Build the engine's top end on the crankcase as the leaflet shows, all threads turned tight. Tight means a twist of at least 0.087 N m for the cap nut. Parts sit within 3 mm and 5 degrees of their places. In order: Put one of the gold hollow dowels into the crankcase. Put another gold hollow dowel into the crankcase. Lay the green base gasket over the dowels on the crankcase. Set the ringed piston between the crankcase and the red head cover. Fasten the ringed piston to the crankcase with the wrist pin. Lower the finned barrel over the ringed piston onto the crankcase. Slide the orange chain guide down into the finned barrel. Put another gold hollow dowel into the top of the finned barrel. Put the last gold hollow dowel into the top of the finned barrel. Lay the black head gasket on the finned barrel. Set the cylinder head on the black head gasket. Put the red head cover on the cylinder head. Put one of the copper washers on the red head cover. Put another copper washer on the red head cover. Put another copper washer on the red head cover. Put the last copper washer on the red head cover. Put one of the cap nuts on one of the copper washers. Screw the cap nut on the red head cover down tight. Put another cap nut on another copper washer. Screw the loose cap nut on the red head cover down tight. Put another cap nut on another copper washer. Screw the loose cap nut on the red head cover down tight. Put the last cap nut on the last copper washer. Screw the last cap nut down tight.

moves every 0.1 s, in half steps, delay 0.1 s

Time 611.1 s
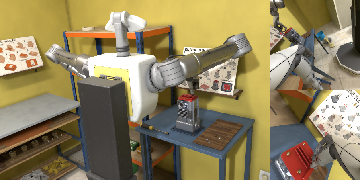C519 R581648642505599490553505585000t518542622i519561624m507548569r489546562e615561562 L450680649500600500406500535074t509510633i516388634m506453581r489457572e368566648

R500502500506606489500e442510588
R500502500506606489500t502514494m500500499r500500499e434506588
R500502500504604487500
R500502500504588489500e447516560
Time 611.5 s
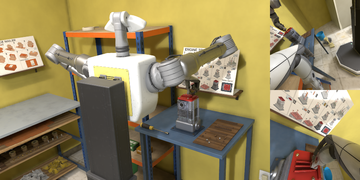C519 R581648642505599491598497521000t518542622i519561624m507549568r489546561e603564579 L450680649500600500406500535074t509510633i516388634m506453581r489457572e368566648

R503502499503570490500t501510496i501491496e448494550
R503502499502544494500t500503499i500497499e456482538
R503502499501522496500t500499500i500501500
R503502499501510498500e486494510
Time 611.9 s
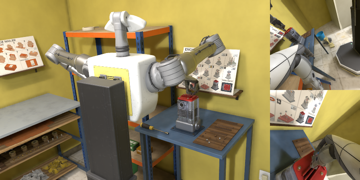C519 R581648642505599490597492476000t518542622i519561624m507549567r489546561e596561586 L450680649500600500406500535074t509510633i516388634m506453581r489457572e368566648

Rt500499500
R501500496t500499500i500501500
Rt499497500i499504500
Rt499494500i499506499m500499504r500499503
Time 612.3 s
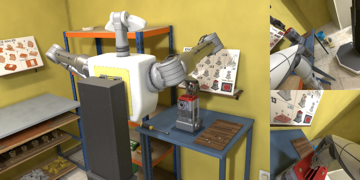C519 R581648643506599490596492474000t518540622i519563624m507549567r489546561e595560586 L450680649500600500406500535074t509510633i516388634m506453581r489457572e368566648

R501498496500496500500t499494500i500503499m500498507r500498506
R501498496499478502500t499497500m500499509r500497507
R501498496499454504500m500499507r500498507
R501496496498430508500m500500505
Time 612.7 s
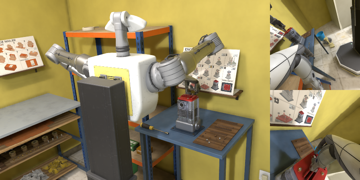C519 R581649643506599490599493486006t517535622i519567624m507547575r489544567e597559584 L450680649500600500406500535074t509510633i516388634m506453581r489457572e368566648

R501496496497412510500r500500503
R502498494494404511500m500501502e551480439
R502498494494402511500
R501498496496402511500e555486423
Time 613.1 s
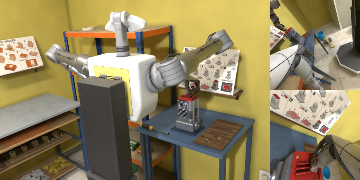C519 R581648642506599489587500550006t517535622i519567624m507547579r489543571e608555571 L451680649500600500406500535074t509510633i516388634m506453581r489457572e368566648

R501498496496402513500m500500501
R501498496496402513500
R503498497496402511500e530488440
R503498497496402513500
